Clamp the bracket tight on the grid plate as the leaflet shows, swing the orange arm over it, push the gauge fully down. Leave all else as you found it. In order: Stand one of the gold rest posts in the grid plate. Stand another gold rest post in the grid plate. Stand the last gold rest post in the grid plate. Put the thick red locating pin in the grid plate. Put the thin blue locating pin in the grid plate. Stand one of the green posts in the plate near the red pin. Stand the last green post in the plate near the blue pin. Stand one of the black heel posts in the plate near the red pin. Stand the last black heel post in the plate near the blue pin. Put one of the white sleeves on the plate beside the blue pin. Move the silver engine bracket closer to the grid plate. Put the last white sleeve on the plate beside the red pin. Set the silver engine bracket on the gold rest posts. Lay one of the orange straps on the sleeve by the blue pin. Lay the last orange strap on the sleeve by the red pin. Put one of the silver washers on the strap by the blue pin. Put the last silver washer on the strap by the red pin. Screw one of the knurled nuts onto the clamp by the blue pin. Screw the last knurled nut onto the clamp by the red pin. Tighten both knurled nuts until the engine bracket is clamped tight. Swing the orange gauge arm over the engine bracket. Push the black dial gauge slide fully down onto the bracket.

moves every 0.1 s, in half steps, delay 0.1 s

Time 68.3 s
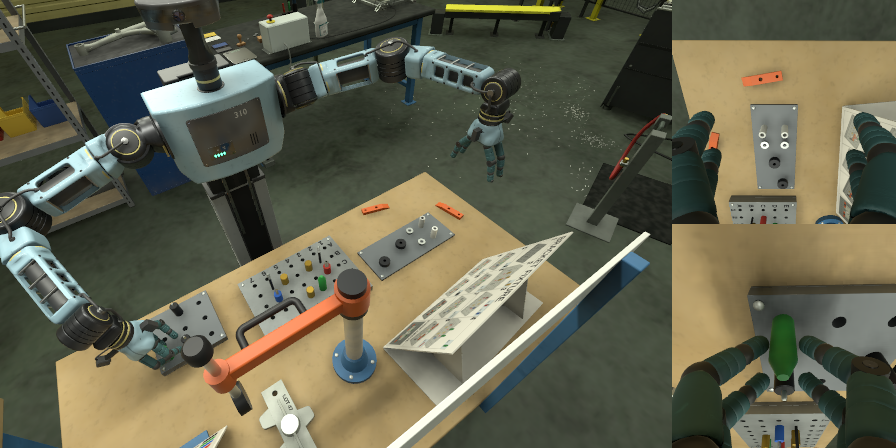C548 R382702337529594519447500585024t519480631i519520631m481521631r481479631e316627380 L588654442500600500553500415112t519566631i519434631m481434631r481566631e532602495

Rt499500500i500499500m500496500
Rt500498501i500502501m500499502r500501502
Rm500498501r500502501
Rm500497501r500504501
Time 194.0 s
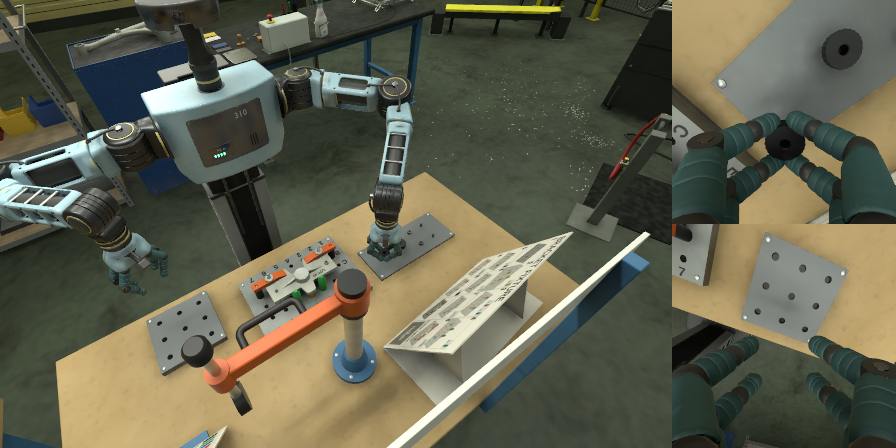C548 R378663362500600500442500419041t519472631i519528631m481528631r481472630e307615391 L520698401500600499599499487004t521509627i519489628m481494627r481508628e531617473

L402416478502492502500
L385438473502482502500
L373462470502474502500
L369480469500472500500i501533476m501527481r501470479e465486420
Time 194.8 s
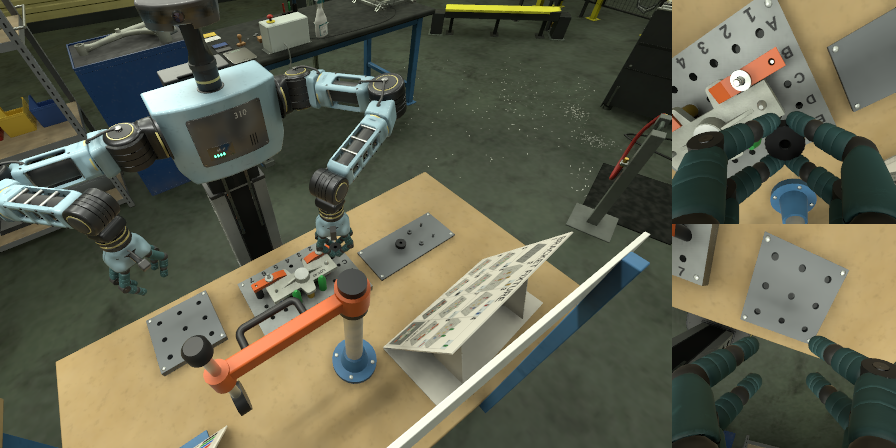C548 R378663362500600500442500419041t519472631i519528631m481528631r481472630e307615391 L484681392501600500600499507004t521509627i519489628m481494627r481508628e523609455

L367496471500480502500i502533476m502527482r502470479
L367496471500480502500t497482490i502533476m502527482r502470479
L373496472498480502500i502533476m502527482r502470479
L381498473498480502500i502533476m502527481r502471479
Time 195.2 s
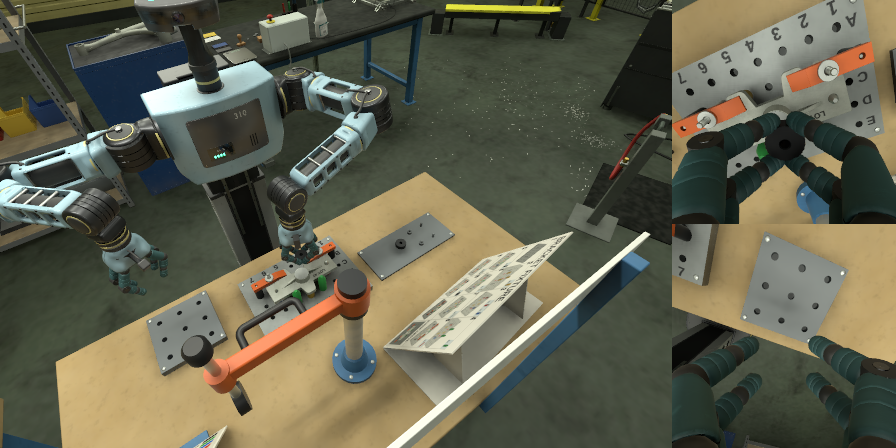C548 R378663362500600500442500419041t519472631i519528631m481528631r481472630e307615391 L461680386501600501598499519004t521509627i519489628m481494627r481508628e512609441

L400506478498484502500i502533476m502527481r502471479
L421518485498488502500i502533476m502527481r502471479
L451528491i502533476m502527481r502471479
L474534496i502533476m502527482r502471480
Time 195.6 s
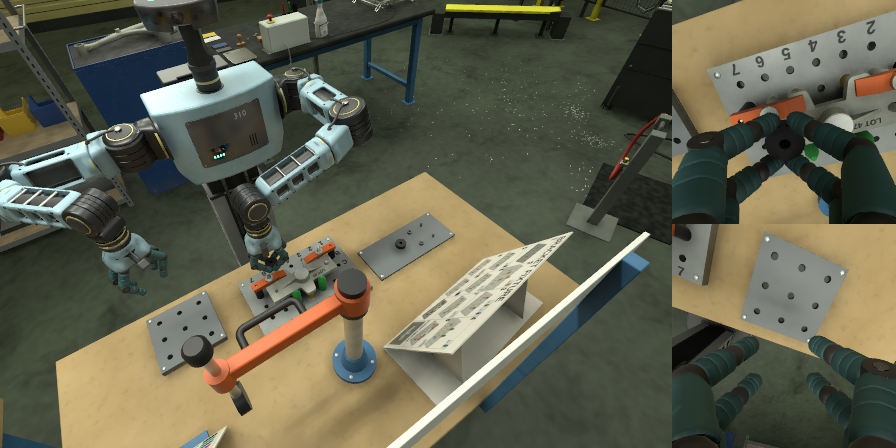C548 R378663362500600500442500419041t519472631i519528631m481528631r481472630e307615390 L443681382500600501596499529004t520509627i519489628m481493627r481508628e499611431

L492524499i502533476m502527482r502471480
Li502533476m502527482r502471480
L502502502i502533476m502527482r502471480
Li502533476m502527482r502471480
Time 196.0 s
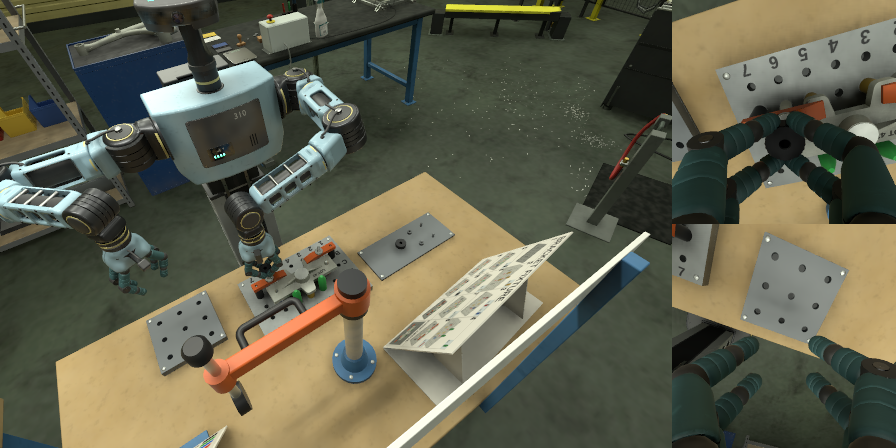C548 R378663362500600500442500419041t519472631i519528631m481528631r481472630e307615390 L440686381500600500596500530004t520509627i519489628m481493628r481508628e496613430

Lt497483491i502533476m503527482r503471480
Li502533476m503526482r503471480
Li503533476m503526482r503471480
Li503533476m503526482r503471480
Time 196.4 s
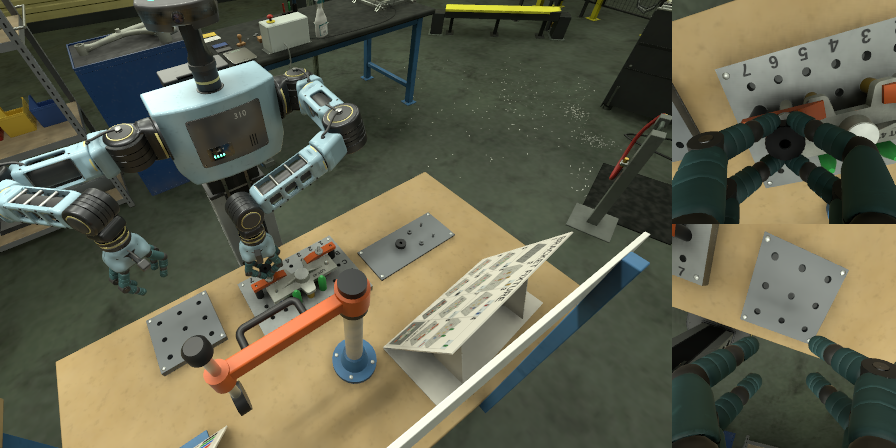C548 R378663362500600500442500419041t519472631i519528631m481528631r481472630e307615390 L440686381500600500596500530004t520510628i519489628m481494628r481508628e497613430

L501498504i503533476m503526482r503471480
Li503533476m503526482r503471480
Li503532477m503526483r503472481
Li503532477m503525483r503472481
Li503532477m503525483r503472481
Li503532476m503525483r503472481
Lt496483491i503532476m503525483r503472481
L502500502i503532476m503525483r503472481
L502502502i503532477m503525483r503472481
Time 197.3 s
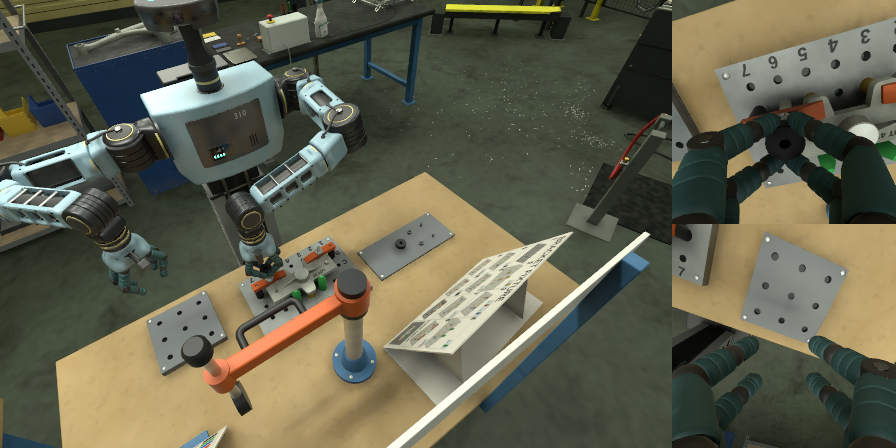C548 R378663362500600500442500419041t519472631i519528631m481528631r481472630e307615390 L440686381500600500596500530004t520510628i519490628m481493628r481508628e497613430

L502504502i503532477m504525483r503472481
L502508502i503532477m504525483r503472481
L502510502i503532477m504525483r504472481
L502512502i503532477m504525483r504472481
